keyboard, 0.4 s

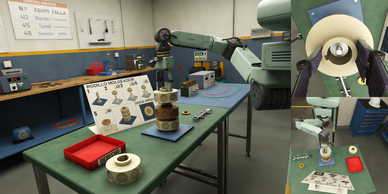R 85 179 976, 0 100 0, -59 0 81, 57. Base. Camera 1213, -2 22 98, 100 8 0

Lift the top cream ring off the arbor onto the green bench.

> a9 r50 s17 x12
